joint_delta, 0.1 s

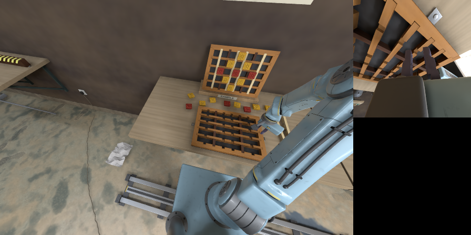R joints 28 29 7 121 -16 36 12, 451 -166 77, -1 0 -100, -61 -79 0, 21. Torso joints 528. Base. Camera 11 202 656, 57 14 -81, 24 -97 0

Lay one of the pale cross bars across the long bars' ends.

R536524520458469522404500 B500500500
